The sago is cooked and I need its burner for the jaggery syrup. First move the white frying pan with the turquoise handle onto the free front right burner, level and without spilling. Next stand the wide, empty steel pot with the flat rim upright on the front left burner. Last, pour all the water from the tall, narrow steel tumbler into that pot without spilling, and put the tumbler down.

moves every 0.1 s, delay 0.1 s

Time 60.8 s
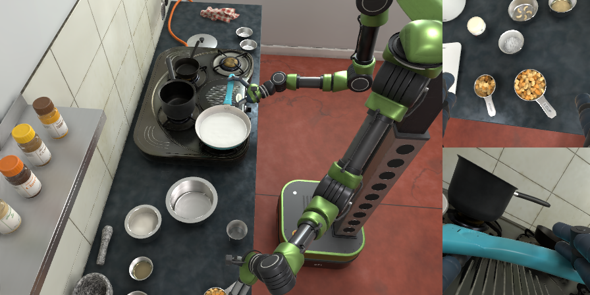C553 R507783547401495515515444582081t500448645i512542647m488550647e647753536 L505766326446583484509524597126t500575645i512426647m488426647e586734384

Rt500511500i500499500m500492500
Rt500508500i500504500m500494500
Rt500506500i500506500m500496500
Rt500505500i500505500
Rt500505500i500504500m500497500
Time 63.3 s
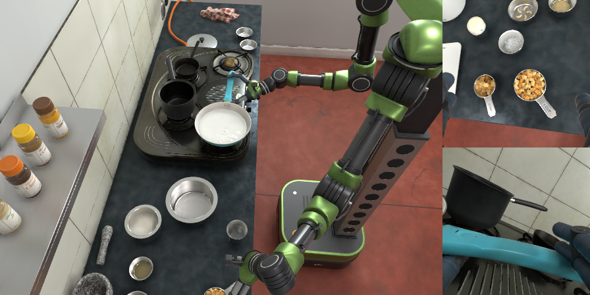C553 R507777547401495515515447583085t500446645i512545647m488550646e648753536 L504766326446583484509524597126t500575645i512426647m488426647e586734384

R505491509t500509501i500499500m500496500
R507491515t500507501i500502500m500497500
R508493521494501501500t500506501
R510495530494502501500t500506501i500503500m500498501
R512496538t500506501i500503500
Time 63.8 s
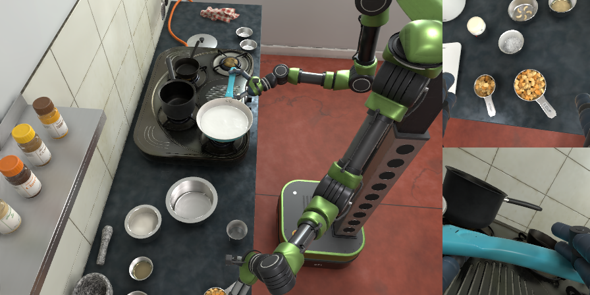C553 R510775554401495516516447583087t500445645i512547647m488550647e649753534 L505766326446583484509524597126t500575645i512426647m488426647e586734384

R514497546493502501500t500506501m500499500
R514497552493502501500t500507501i500501500m500498500
R515497557493503501500t500511501i500497500m500496500
R515498560494503501500t500515500i500494500m500493500
R515498561494504501500t500516500i500493500m500492500
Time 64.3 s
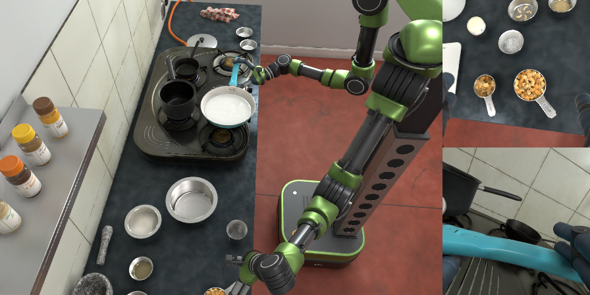C553 R515775574402495518518447583086t500445645i512546647m488549647e644753531 L505766326446583484509524597126t500575645i512426647m488426647e586734384

R514498562t500514500i500496500m500493500
R513498562493504501500t500510501i500501500m500495500
R513498563t500508501i500503500m500496500
R512498563493503501500t500506501i500504500m500496500
R511498562494503501500t500506501i500504500m500497500
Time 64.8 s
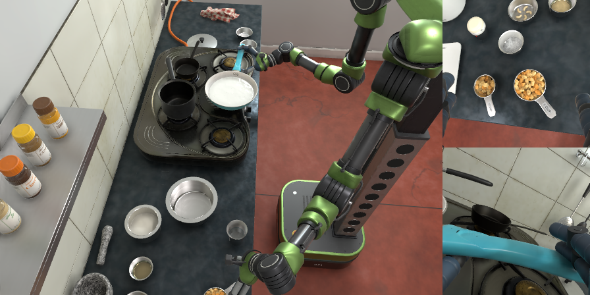C553 R521775600402495521521447582084t500446645i512545647m488550646e633754537 L505766326446583484509524597126t500575645i512426647m488426647e586734384

R509498562494504501500t500505501
R509498562i500503500m500499501
R508497563494503501500m500499500
R507497563494503501500t500508500i500499500m500497500
R506497562494503501500t500512500i500496500m500495500
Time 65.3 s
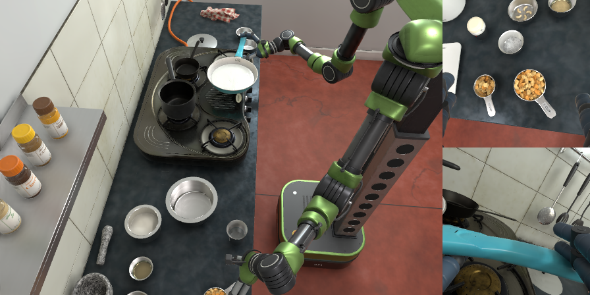C553 R524775625403495525524447581087t500444645i512548647m488550647e624753552 L505766326446583484509524597126t500575645i512426647m488426647e586734384

R505497562494504501500t500516500i500493500m500492500
R505497561t500515500i500495500
R504497560493503501500t500511501i500499500m500494500
R503497557493503501500t500508501i500503500m500495500
R502498553t500507501i500504500m500496500
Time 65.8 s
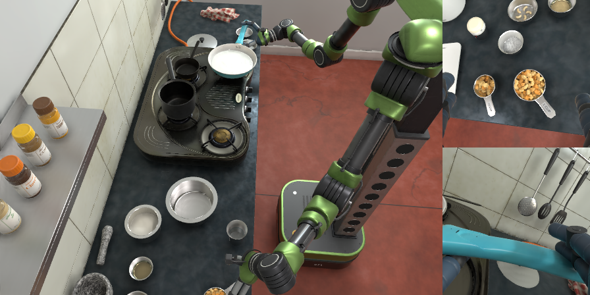C553 R526775651404495529527447581084t500446645i512544647m488550646e617747572 L505766326446583484509524597126t500575645i512426647m488426647e586734384

R502499545494503501500t500506501i500504500m500497500
R501502539t500506501i500503500
R501504529t500505501i500503500m500499501
R500506522494501501500
R501508514t500507501i500501500
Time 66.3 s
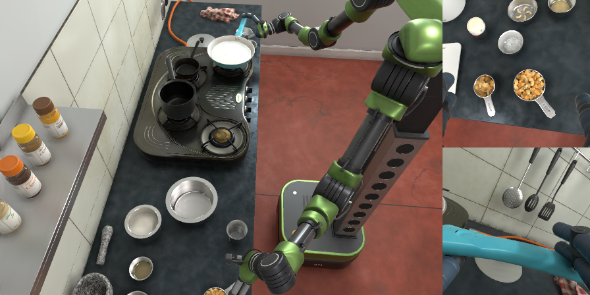C553 R526777667405495531529447580087t500445645i512548647m488550647e613738589 L505766326446583484509524597126t500575645i512426647m488426647e586734384

R501509509494501501500t500510501i500498500m500496500
R501508504t500515500i500494500m500492500
R501507500t500520500i500490500m500488500
R501505499m500489500
R501503498t500514500i500498500m500491500
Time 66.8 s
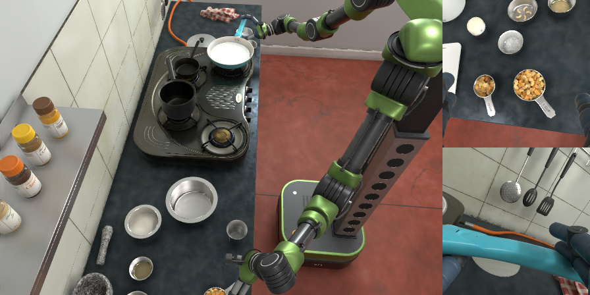C553 R525782670405496532529447580081t500447645i512541647m488551647e611733595 L505766326446583484509524597126t500575645i512426647m488426647e586734384

Rt500510500i500503500m500493500
R501499499501500501500t500508500i500505500m500494500
R502498498505500499500t500504501i500508500m500498500
R502498498509500498500t500496501i500514500m500505500
R502498498510501497500t500490501i500517500m500511500
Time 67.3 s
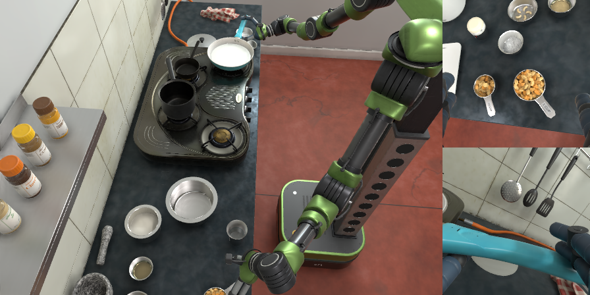C553 R525783670405495531528441576085t500447646i512548647m488551647e611734594 L505766326446583484509524597126t500575645i512426647m488426647e586734384

R501499499512501496500t500488500i500514500
Rt500490499i500508499
R501500499505501498500t500496499
Rt500500499m500502500
Rt500501500i500501500m500501500
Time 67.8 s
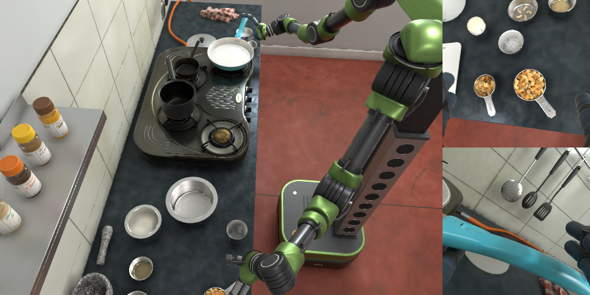C553 R525783669405495532527432568108t500436645i512561647m488561647e612737591 L505766326446583484509524597126t500575645i512426647m488426647e586734384

hold
hold
R501499500
R502499500 L501500501t500496500i500504500m500504500
R507499498 L499503506501497500500t500488500i500512500m500512500
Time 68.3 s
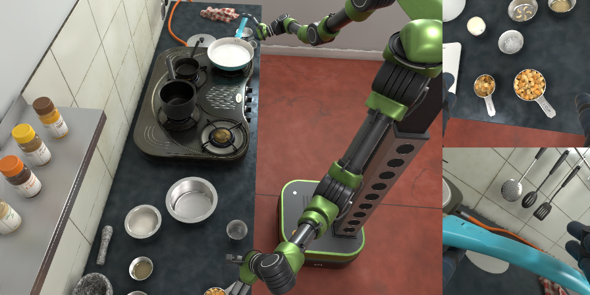C553 R526783669405495532527432568109t500436645i512562647m488562647e612737590 L505766326446583484509524597126t500574646i512427647m488427647e586734384

R515499496 L497507512502492500500t500488500i500512500m500512500
R526500492 L493513521504487500500t500489500i500511500m500511500
R535499489t500496500i500504500m500505500 L491517528506482500500t500489500i500511500m500511500
R542497486t500490501i500512500m500512500 L489520535507479501500t500489500i500511500m500511500
R547493485t500489500i500511500 L490521538508477501500t500489500i500511500m500511500
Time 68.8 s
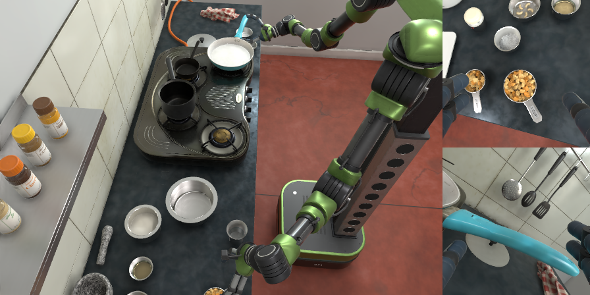C553 R536782666405495532527432568117t500432646i512567647m488567647e618742583 L502771334450584479491519598094t500556646i512445647m488445647e588739391

R550487484 L491521540509477501500t500489500i500511500m500511500
R550481483 L492520541510477501500t500489500i500511500m500511500
R547479484 L494518542511478501500t500489500i500511500m500511500
R541479486 L496516543512479502500t500489500i500511500m500511500
R532483489 L498515544513479502500t500488500i500512500m500512500
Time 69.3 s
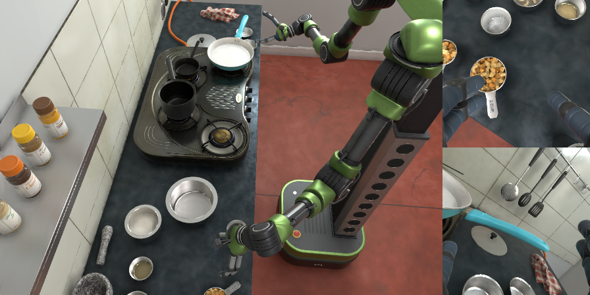C553 R555776659406496532527432568126t500425645i512574647m488574647e626749570 L498780351457587476459505591063t500540646i512461647m488461647e594747405

R523487492 L499513546514480503500t500489500i500512500m500512500
R514493496 L500511546515480503500t500491498i500507499m500507499
L502510547516481503500t500497500i500503500m500503500
L503508547517481503500t500491498i500507499m500507499
L504507547517482503500t500482495i500514497m500514497
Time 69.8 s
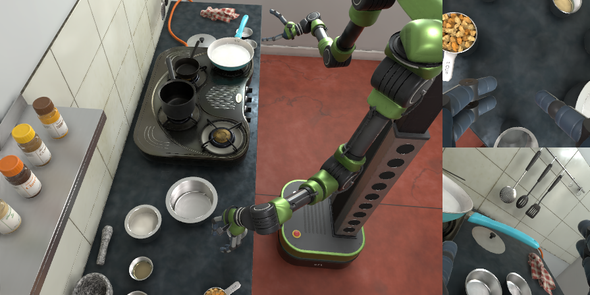C553 R561773657405495532527432568126t500425645i512574647m488574647e628750567 L498785371460590483435485574040t500529645i512471647m488471647e602751416

L505505546518483504500t500495499i500504499m500504499
R501499499 L506503546518483504500t500506502i500497501m500497501
L507501546519484504500
L508499545519485504500t500508502
L509497545520486504500
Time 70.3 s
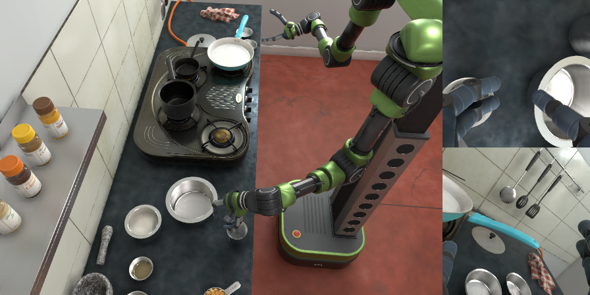C553 R561773657405495532527432568126t500425645i512574647m488574647e628750567 L501786391459591497421466550038t500528646i512473647m488473647e613754424

L508497544520486504500i500499500m500499500
L505502542519487504500
L500510537516489503500
L495518526511492502500
L491521515
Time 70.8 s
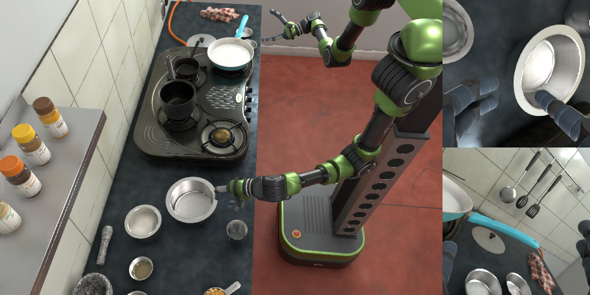C553 R561773657405495532527432568126t500425645i512574647m488574647e628750567 L502788408454588511416453525040t500529646i512472647m488472647e622754429

L493516505
L496509501
hold
hold
hold
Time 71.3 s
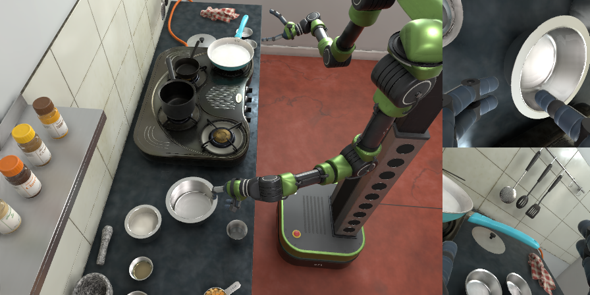C553 R561773657405495532527432568126t500425645i512574647m488574647e628750567 L500792409454588512415452523040t500529646i512472647m488472647e621754429

hold
hold
hold
R501499498 L501499498
hold
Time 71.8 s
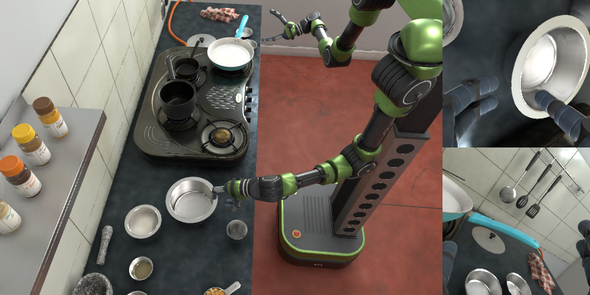C553 R561773657405495532527432568126t500425645i512574647m488574647e628750567 L500792409454588512415452523040t500529646i512472647m488472647e621754429

R501498498
hold
hold
hold
L497506501
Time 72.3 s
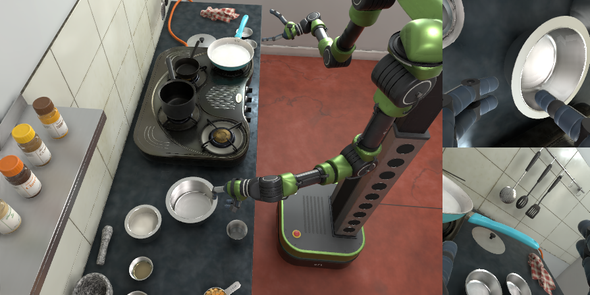C553 R561772657405495532527432568126t500425645i512574647m488574647e628750566 L500792409454588512415452523040t500529646i512472647m488472647e621754429

L492513503
L487523505
L483529506
L482533506
L484533504t500495500i500505500m500505500
